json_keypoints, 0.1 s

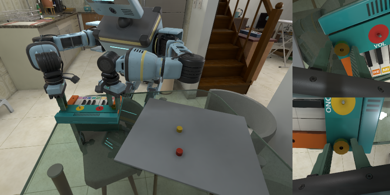R 582 -83 60, 0 0 -100, 77 64 0, 36. L 487 128 64, -1 0 -100, -16 -99 0, 35. Base. Camera 940 481 479, -77 -33 -55, -41 91 2
{"right": {"points": [582.7, -83.3, 180.2, 560.8, -101.0, 60.3, 603.6, -65.5, 60.2]}, "left": {"points": [487.4, 127.2, 183.6, 482.3, 100.4, 63.5, 491.0, 154.9, 63.7]}, "base": [0.0, 0.0, 0.000]}

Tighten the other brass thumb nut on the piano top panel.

{"right": {"points": [582.6, -83.1, 180.2, 571.5, -108.8, 60.3, 593.0, -57.6, 60.2]}, "left": {"points": [487.5, 127.6, 183.6, 495.4, 101.5, 63.5, 477.9, 153.8, 63.7]}, "base": [0.1, 0.1, 0.000]}
